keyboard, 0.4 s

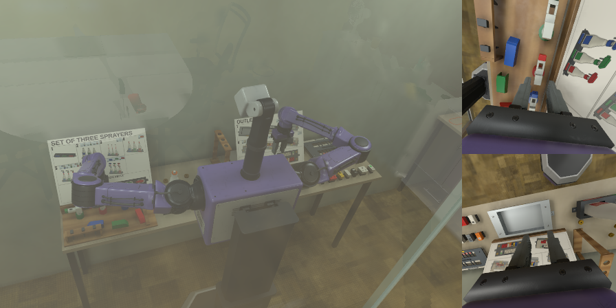R 365 1086 1323, 0 100 1, -93 0 -37, 34. L -439 1256 1082, 0 100 0, -37 0 93, 33. Base. Camera 1361, 8 65 76, 99 -12 0

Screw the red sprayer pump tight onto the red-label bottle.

L> d2 f15 s1
